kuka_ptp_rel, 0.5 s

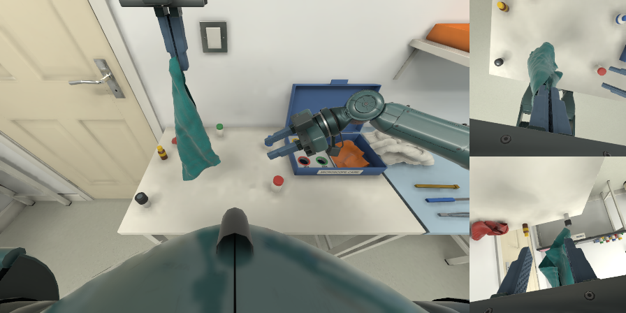R joints 71 61 -74 114 123 -53 -51, 410 -98 189, 0 83 -56, -100 0 1, 44. L joints 126 26 -91 86 122 -106 -116, 421 97 392, 1 0 -100, 0 -100 0, 2. Torso joints 342. Base. Head 0 48. Camera 108 0 488, 67 0 -74, 0 -100 0

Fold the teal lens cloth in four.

R: PTP_REL {A1 -1.13, A2 0.22, A3 -0.26, A4 2.39, A5 -1.95, A6 5.01, A7 2.59}
R: GRIP(41.0)
L: PTP_REL {A1 0.10, A2 -0.88, A3 -1.58, A4 -3.09, A5 -0.51, A6 0.11, A7 8.12}
L: GRIP(0.8)
